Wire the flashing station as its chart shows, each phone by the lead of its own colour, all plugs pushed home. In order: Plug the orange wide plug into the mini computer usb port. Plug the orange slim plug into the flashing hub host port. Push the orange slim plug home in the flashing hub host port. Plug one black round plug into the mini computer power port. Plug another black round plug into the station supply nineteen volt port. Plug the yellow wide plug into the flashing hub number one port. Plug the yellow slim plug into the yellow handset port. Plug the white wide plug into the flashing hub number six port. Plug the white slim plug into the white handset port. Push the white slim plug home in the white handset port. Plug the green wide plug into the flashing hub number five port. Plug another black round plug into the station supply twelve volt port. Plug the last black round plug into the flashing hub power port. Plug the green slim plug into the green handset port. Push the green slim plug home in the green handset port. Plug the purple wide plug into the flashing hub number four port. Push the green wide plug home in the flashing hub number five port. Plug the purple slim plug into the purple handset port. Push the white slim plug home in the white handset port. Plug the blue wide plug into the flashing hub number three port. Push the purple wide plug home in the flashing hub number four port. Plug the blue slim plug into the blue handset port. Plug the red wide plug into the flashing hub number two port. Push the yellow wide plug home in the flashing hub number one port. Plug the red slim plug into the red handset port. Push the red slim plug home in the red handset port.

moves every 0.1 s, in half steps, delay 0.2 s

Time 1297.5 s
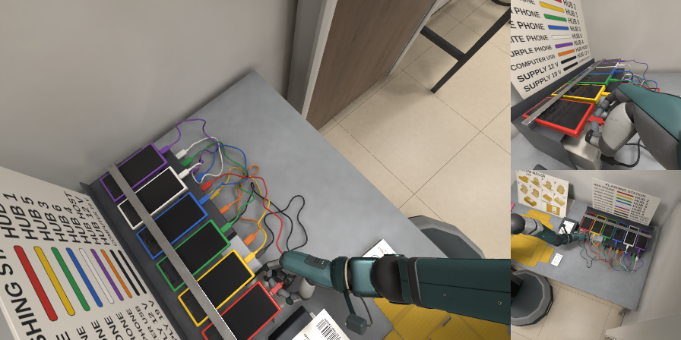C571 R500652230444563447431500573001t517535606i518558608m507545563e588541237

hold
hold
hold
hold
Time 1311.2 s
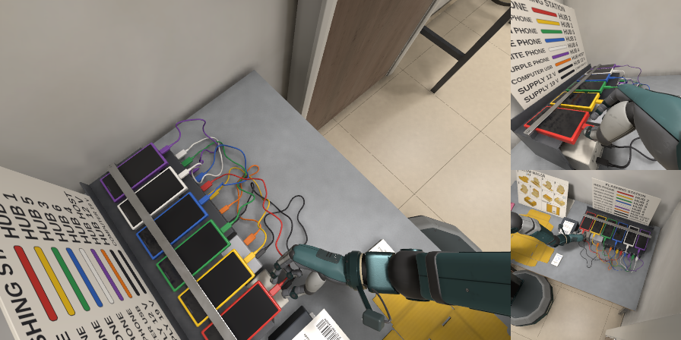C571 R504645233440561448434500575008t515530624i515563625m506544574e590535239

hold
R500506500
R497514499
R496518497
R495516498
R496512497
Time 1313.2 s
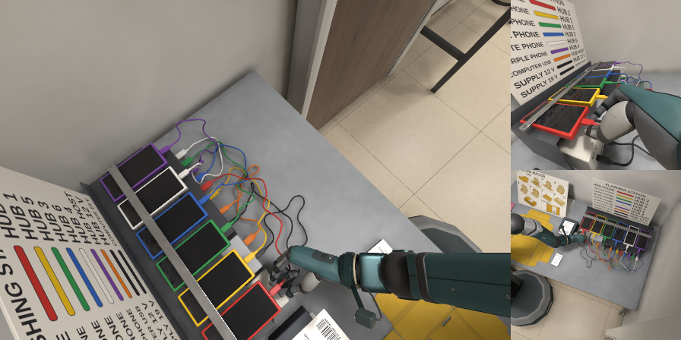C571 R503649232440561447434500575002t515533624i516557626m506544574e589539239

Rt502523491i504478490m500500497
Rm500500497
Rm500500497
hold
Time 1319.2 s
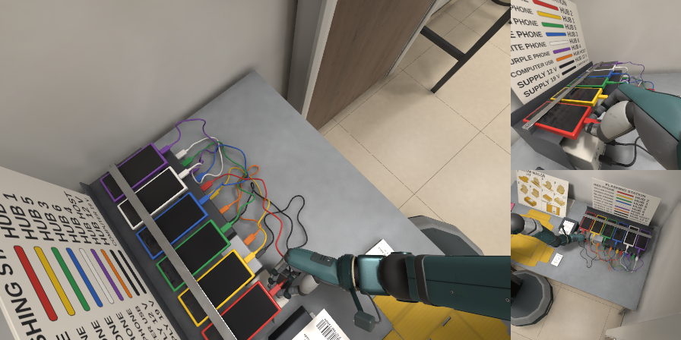C571 R502649231441561447433499574000t516536624i517557626m507545562e589539238

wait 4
R499500498
R500500500
R501500502
R504500503
hold
hold
hold
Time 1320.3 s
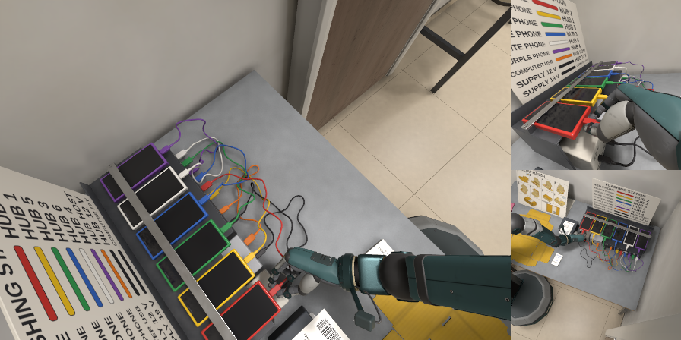C571 R502649231441561447433499574000t517536624i517557626m507545562e589539238

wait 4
Rt502513496i502486495
R500500500t499500500i500499500
Rt500498500i500502500
Rt500496500i499504500
Rt501496499i500504499
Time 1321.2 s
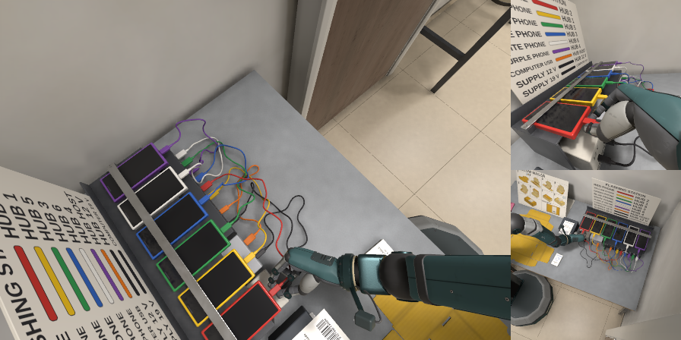C571 R502650231441561447433499574002t517534624i517558626m507545562e589539238

hold
Rt500499500i500503500m500499503
Rt499500500i499502500m500498507
Rt498500501m500499508
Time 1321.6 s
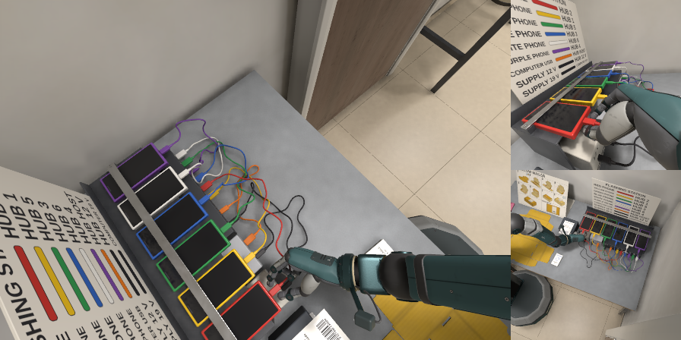C571 R502650231441561447433499574008t517531624i517562625m507545562e589539238

Ri499500500m500498505
Rm500500505
hold
R501498502m500501503
R504490503
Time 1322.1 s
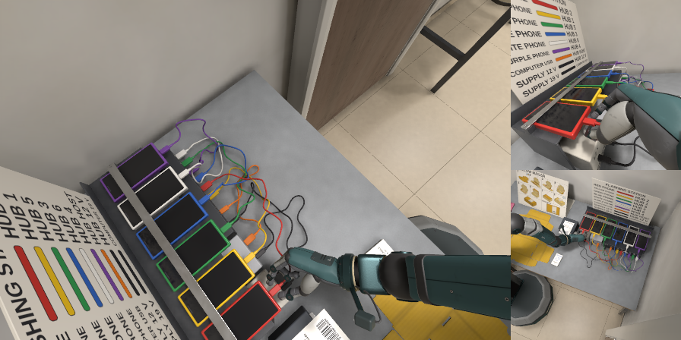C571 R502650231441561447433499574008t516530625i516564625m507543571e589539238

R508478507500502500500m500500501
R516462512
R520456516500504500500
R514468513
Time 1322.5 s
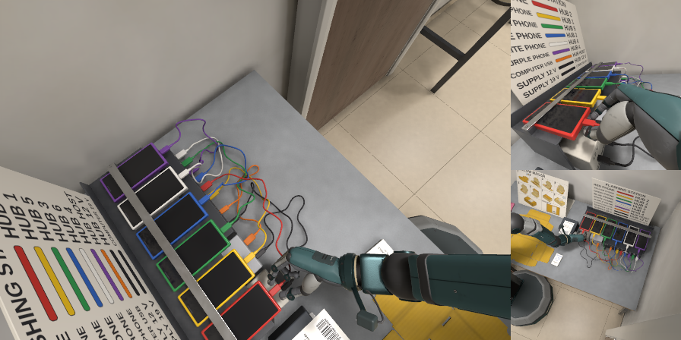C571 R503648232440561447433499575008t515530625i516563625m507543573e589537238

hold
R500498500500500500500
hold
hold
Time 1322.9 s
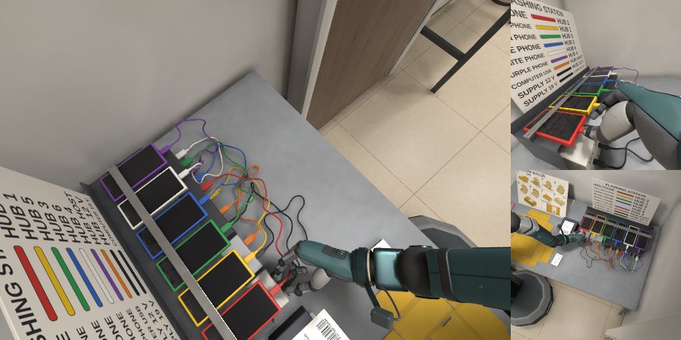C571 R506642235440561448435499576008t515530625i516563625m507543574e591531240

hold
hold
R514484533505502493500t500494500i500506500
R530466568511506487500
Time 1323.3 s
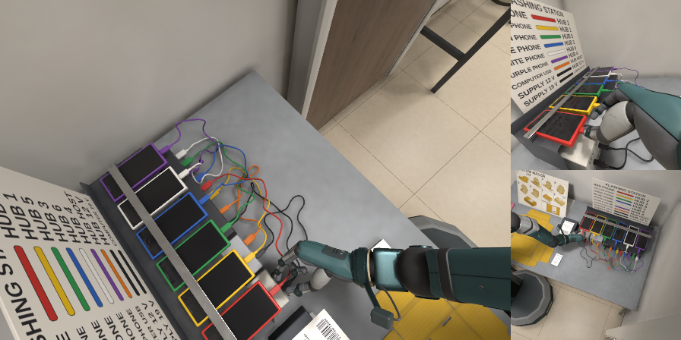C571 R506641235440561448435499576008t515530625i516563625m507543574e591531240

R539454588514508483500
R537458584511506483500
R523474554507504487500
hold
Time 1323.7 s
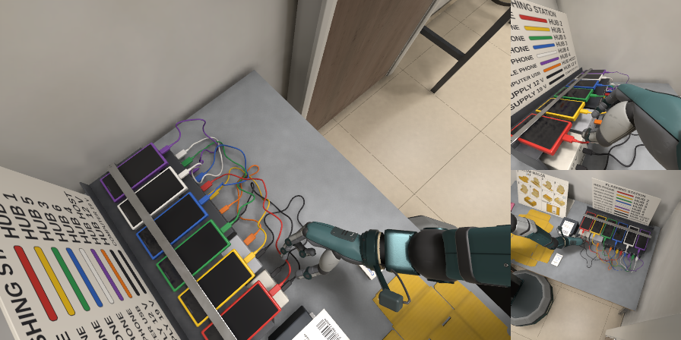C571 R510637243442566453437499577015t515526625i516568625m507543574e595522245

hold
hold
hold
hold
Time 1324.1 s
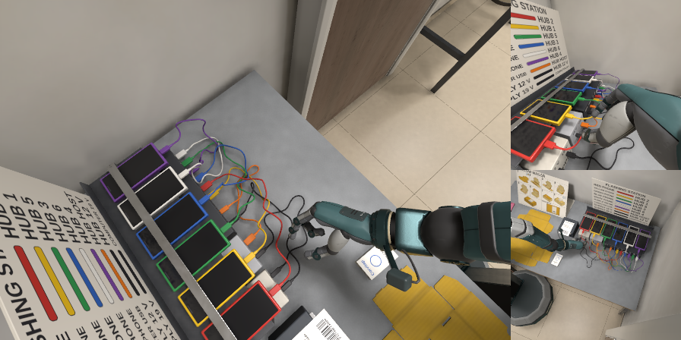C571 R514633252446572457439501579016t515525625i516569625m507543574e599517248

hold
R531492527506500494500t500494500i500505500
R561482553511502487500t500490500i500510500
R578476567514502483500
R573478563513502482500
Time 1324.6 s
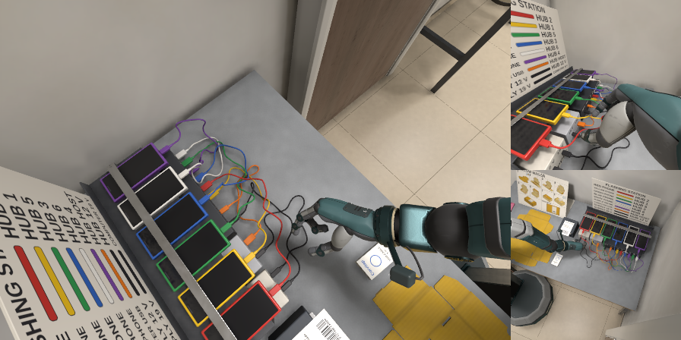C571 R517632256447575459439500579020t515522625i516571626m507543574e600516249

R546488538
R518496515i499501500
R504500503t500499500
hold
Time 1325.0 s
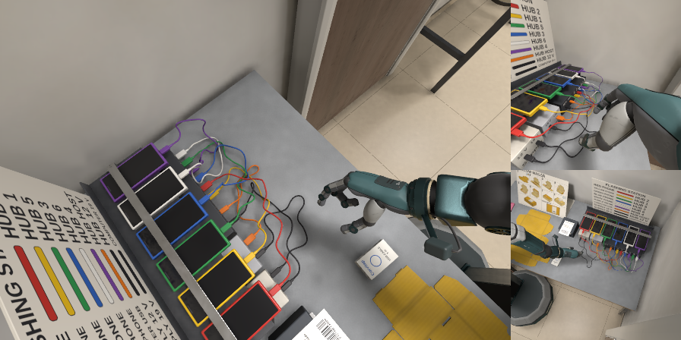C571 R530629266454582465440500580031t515515625i516579625m507543574e607507253

hold
hold
hold
hold
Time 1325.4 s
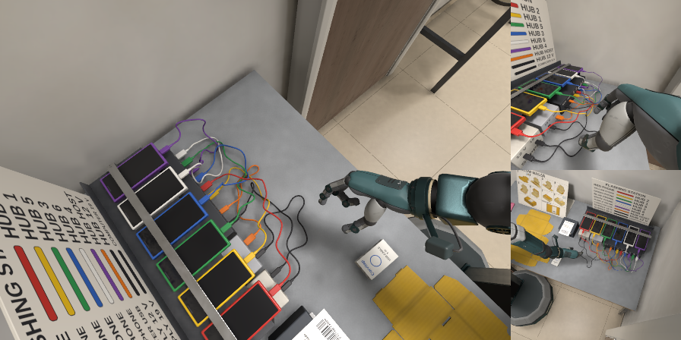C571 R530629266454582465440500580032t515514625i515579625m507543574e607507254

hold
hold
hold
hold
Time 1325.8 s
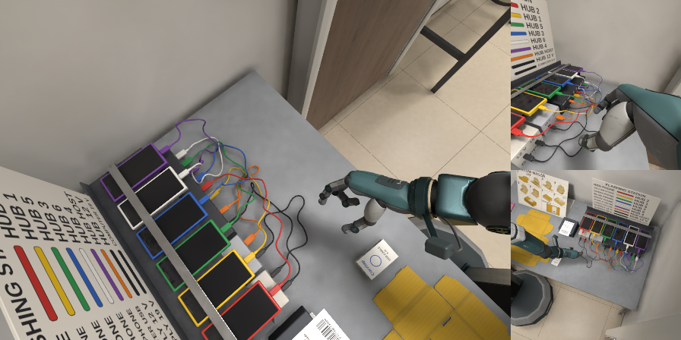C571 R530629266454582465440500580032t515514625i515579625m507543574e607507254

done
